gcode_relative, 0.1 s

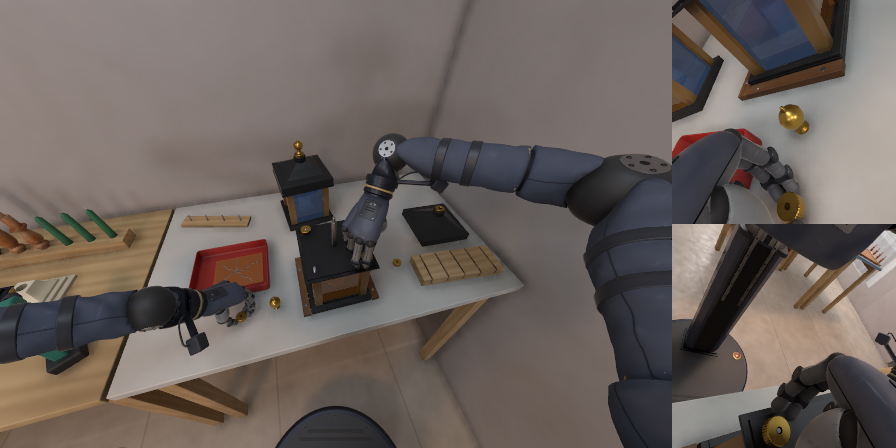R 444 -69 182, 0 1 -100, -88 48 1, 31, tips 15 24 124, 24 70 125, 6 70 125, -10 41 66, -21 39 60. L 379 243 15, 0 1 -100, -78 63 1, 20, tips 15 -28 124, 24 -62 125, 6 -63 126, -10 -41 60, -22 -40 55. Base. Head 0 45. Camera 132 0 591, 71 0 -70, 0 -100 0

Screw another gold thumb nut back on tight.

T1 G91 G1 X0.0 Y0.0 Z0.0 A0.1 B0.0 C11.1 S31.0
T2 G91 G1 X0.0 Y0.0 Z0.0 A0.0 B0.0 C0.0 S4.8
